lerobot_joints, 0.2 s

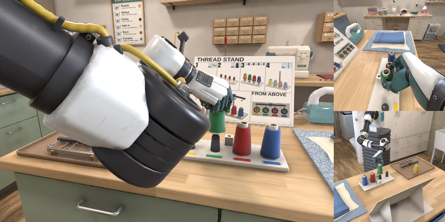R joints 8 50 87 -2 -92 136, 399 -676 152, 47 -39 -79, -64 -77 1, 22, tips 15 20 124, 14 69 125, 7 45 62, -10 43 56, -22 42 51. Torso joints 436. Base. Camera -147 -407 317, 94 -22 -28, -23 -97 -2
{"j1.pos": 8.1, "j2.pos": 49.6, "j3.pos": 86.9, "j4.pos": -2.0, "j5.pos": -92.5, "j6.pos": 136.0, "grip.pos": 23, "thumb_x.pos": 14.8, "thumb_y.pos": 19.9, "thumb_z.pos": 124.4, "index_x.pos": 14.5, "index_y.pos": 68.8, "index_z.pos": 125.4, "middle_x.pos": 6.9, "middle_y.pos": 45.2, "middle_z.pos": 62.3, "ring_x.pos": -10.1, "ring_y.pos": 42.8, "ring_z.pos": 56.0, "little_x.pos": -21.8, "little_y.pos": 41.8, "little_z.pos": 50.8, "t1.pos": 435.5, "forward.pos": 0.0, "left.pos": 0.0, "turn_left.pos": 0.0}

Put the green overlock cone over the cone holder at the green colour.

{"j1.pos": 7.8, "j2.pos": 47.1, "j3.pos": 83.9, "j4.pos": -4.5, "j5.pos": -89.3, "j6.pos": 136.7, "grip.pos": 7, "thumb_x.pos": 16.0, "thumb_y.pos": 35.1, "thumb_z.pos": 121.5, "index_x.pos": 16.9, "index_y.pos": 54.2, "index_z.pos": 122.4, "middle_x.pos": 6.9, "middle_y.pos": 44.4, "middle_z.pos": 62.9, "ring_x.pos": -10.6, "ring_y.pos": 42.3, "ring_z.pos": 56.5, "little_x.pos": -21.4, "little_y.pos": 41.8, "little_z.pos": 50.8, "t1.pos": 435.5, "forward.pos": 0.0, "left.pos": 0.0, "turn_left.pos": 0.0}
